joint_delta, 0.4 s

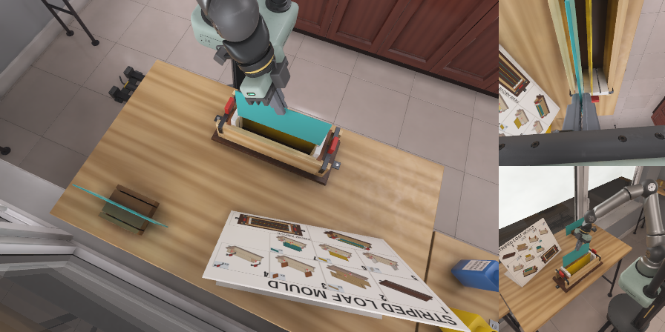R joints 30 34 79 115 -21 38 -35, 406 325 219, 0 47 -88, -100 0 0, 2. Torso joints 543. Base. Camera 719 380 701, -31 -12 -94, -40 92 1

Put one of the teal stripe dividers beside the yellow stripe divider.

R483496482501493501508498 B500500500
